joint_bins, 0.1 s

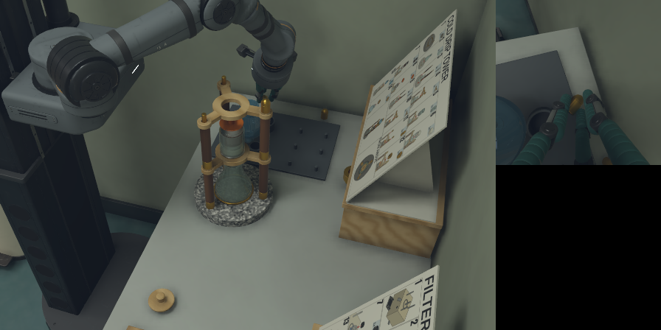R joints 42 -96 74 67 33 41 -20, 391 381 834, -20 40 -90, -41 80 44, 23. Torso joints 831. Camera 726 -842 1852, -21 67 -72, 95 30 0

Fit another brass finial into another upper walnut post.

117 143 131 120 118 143 115 32 128
